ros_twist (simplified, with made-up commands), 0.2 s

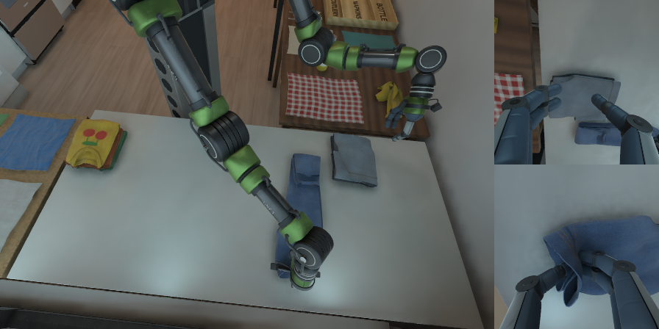R 685 -320 17, -13 18 -97, -57 79 22, 1, tips 0 -8 141, 12 11 144, -12 9 144. L 680 241 172, 5 -7 -100, 58 -81 9, 44, tips 0 31 145, 12 -30 146, -12 -30 146. Base. Camera 609 -499 838, -29 38 -88, 76 65 3

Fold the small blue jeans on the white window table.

right_twist: {linear: {x: 0.000, y: 0.000, z: 0.000}, angular: {x: 0.00, y: 0.00, z: 0.00}}
right_gripper: {position: 0.000}
right_thumb: {thumb_x: 0.000, thumb_y: 0.009, thumb_z: 0.001}
right_index: {index_x: 0.000, index_y: 0.000, index_z: 0.000}
right_middle: {middle_x: 0.000, middle_y: -0.008, middle_z: -0.001}
left_twist: {linear: {x: 0.000, y: 0.000, z: 0.000}, angular: {x: 0.00, y: 0.00, z: 0.00}}
left_gripper: {position: 0.043}
left_thumb: {thumb_x: 0.000, thumb_y: 0.000, thumb_z: 0.000}
left_index: {index_x: 0.000, index_y: 0.000, index_z: 0.000}
left_middle: {middle_x: 0.000, middle_y: 0.000, middle_z: 0.000}
cmd_vel: {linear: {x: 0.000, y: 0.000}, angular: {z: 0.00}}
